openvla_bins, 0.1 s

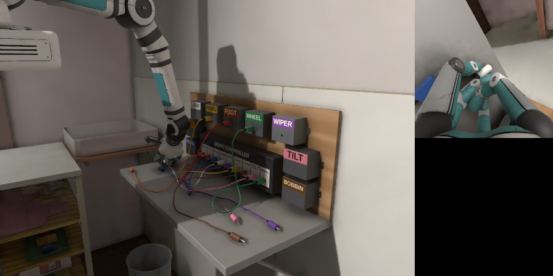R -178 98 1277, -28 59 75, 82 -26 51, 17, tips 0 -20 146, -20 6 98, 10 13 147, -8 11 147, 9 2 130. Base. Camera 415, -2 -97 -24

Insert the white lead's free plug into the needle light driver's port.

128 128 128 128 128 128 28 128 128 128 128 128 128 128 128 128 127 128 128 128 128 128 128 128 128
